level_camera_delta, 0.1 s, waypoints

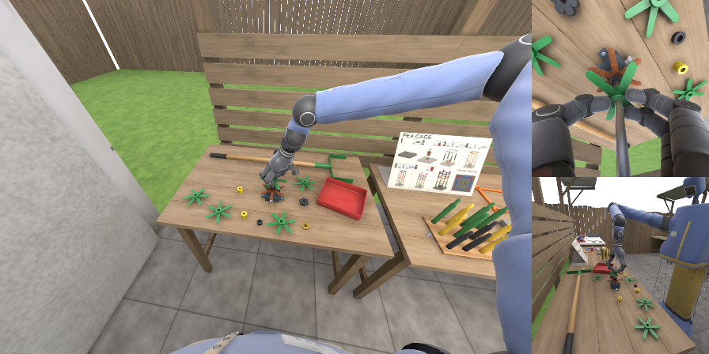R 29 557 580, -26 95 19, -78 -9 -62, 19, tips 0 -26 159, 15 16 161, -15 14 161. Base. Head 1 43. Camera 689, 0 69 73, 100 0 0

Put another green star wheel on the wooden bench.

R499461500500501500484t500515493i500486492m500486491 B500500500 E499500
